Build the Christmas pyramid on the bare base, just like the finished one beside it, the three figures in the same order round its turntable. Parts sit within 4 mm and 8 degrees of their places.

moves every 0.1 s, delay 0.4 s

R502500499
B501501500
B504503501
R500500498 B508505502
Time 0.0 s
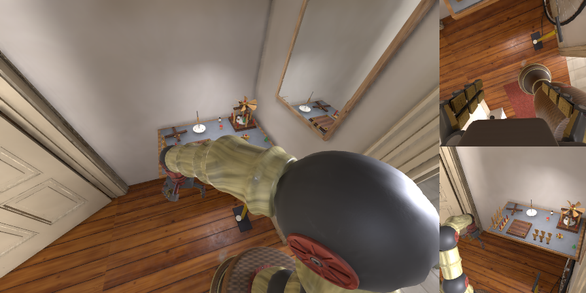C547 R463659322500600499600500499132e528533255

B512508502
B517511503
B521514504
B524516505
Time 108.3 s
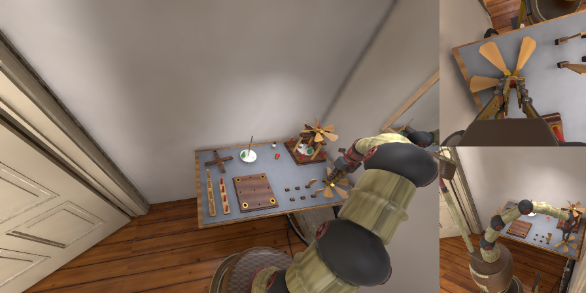C546 R665691367500600500400500505014e602568301

R498498498500477500500
R499498498500473500500
R499498498500472500500
R498498498499473500500
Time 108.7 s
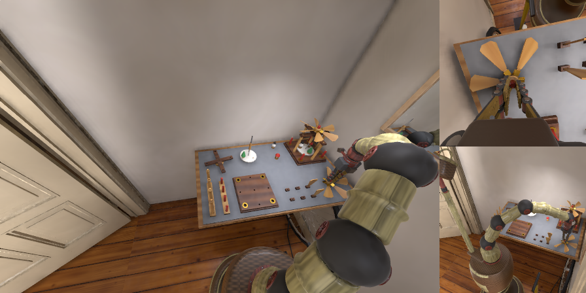C546 R665691367501600500400501495013e602568301

R498498498499473500500
R498498498500473500500
R498498497500473500500
R498498498500476500500
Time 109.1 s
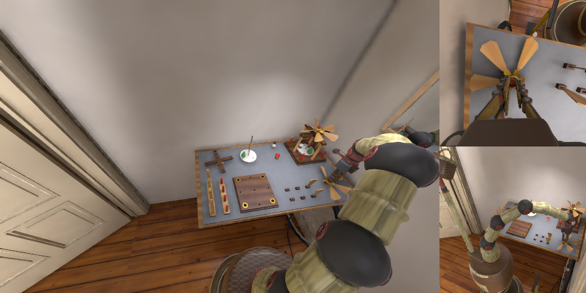C546 R665691367500600500410500457013e602568300

R498498498500481500500
R499498499500488500500
R499498499500495500500
hold
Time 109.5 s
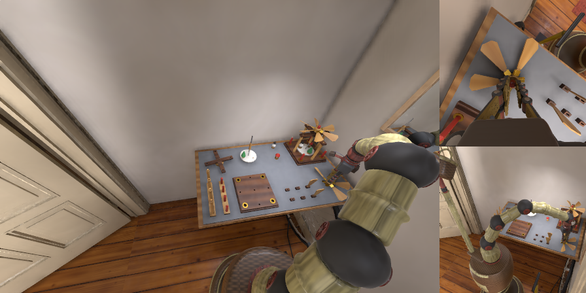C546 R664691366500600500434500425013e601567300

hold
R499498499500500500513
hold
hold
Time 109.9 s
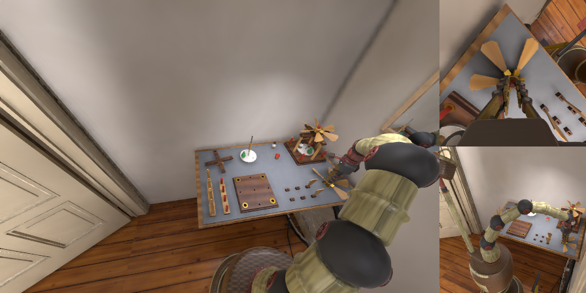C546 R664691366500600500445500416013e601567300

hold
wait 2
R499493499
R499484499
R496475497500498498500
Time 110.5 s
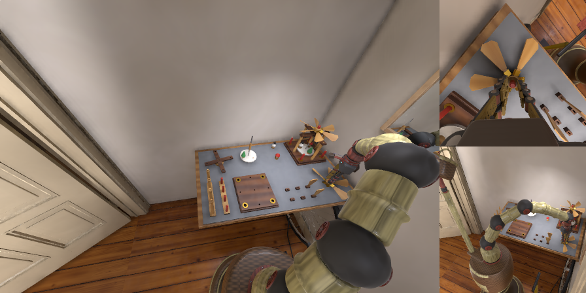C546 R664691366500600500445500416027e601567300

R491470494499496494500
R482470489497492488500
R471472482496487480500
R463475476495483474500
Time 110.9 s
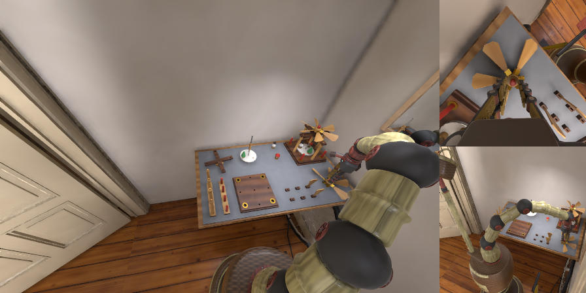C546 R664685366501600500446501416027e599564298

R459478474494481471500
R460481474493481471500
R461483476494481472500
R463485477494481474500
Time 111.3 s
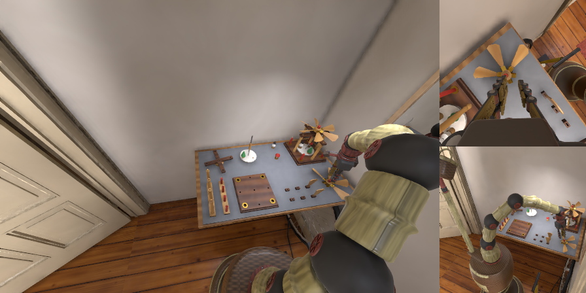C546 R655675360523597498460508409027e587554292

R466488480495483476500
R472493483496487480500
R480501487496490485500
R487509492497493489500
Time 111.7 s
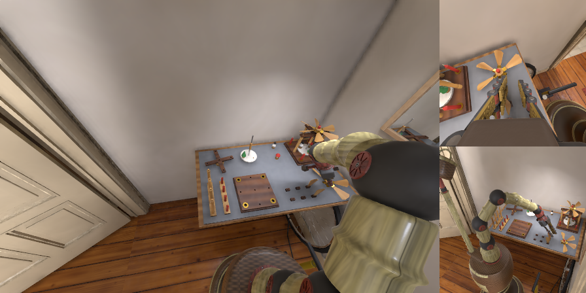C546 R640667350562579503492511401027e565544278

R493518496499496494500
R498523498
R500525499
R501523499
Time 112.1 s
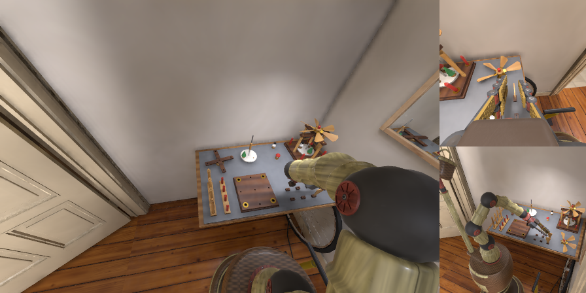C546 R629666344579559513513504401027e555546268

R500516500
R500510499
R500504499
hold
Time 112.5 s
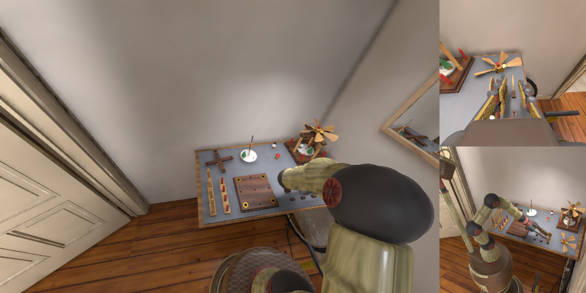C546 R627676344581557514515503401027e555552273

hold
hold
hold
hold
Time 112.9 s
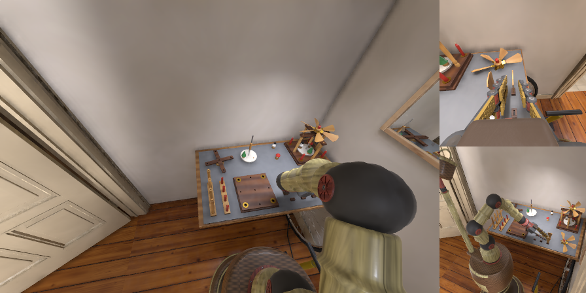C546 R628681344581557514515503401027e556555276

R501499499
hold
hold
hold
R500498499500500500474
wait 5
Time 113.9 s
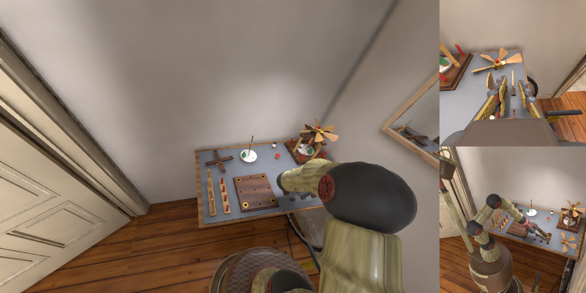C546 R628680344581557515515503401027e556555276

hold
hold
hold
hold
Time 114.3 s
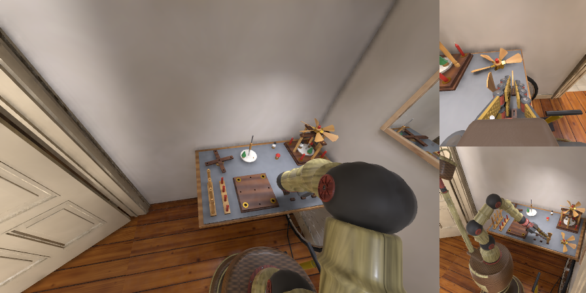C546 R628680344581557514515503401006e556555276

R500497499
R500492499
R500485498500501501500
R500480498501504504500
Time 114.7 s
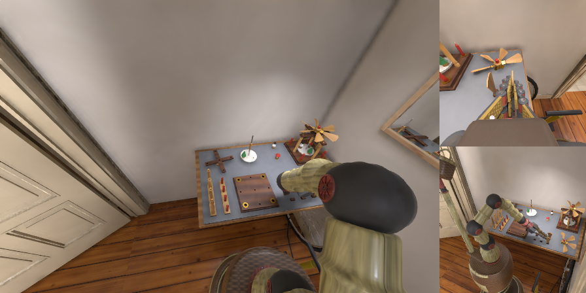C546 R628680344581557514515503401002e556555276

R500476498503509508500
R501469497506516513500
R503464495508522518500
R505467493509525522500
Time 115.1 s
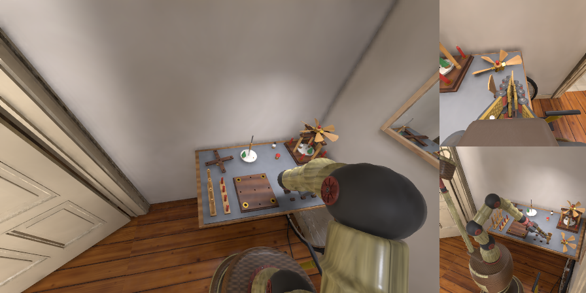C546 R628676343581558514514504401002e556553274

R507474492510526523500
R510485491510527523500
R512494491510527523500
R514502490511527523500
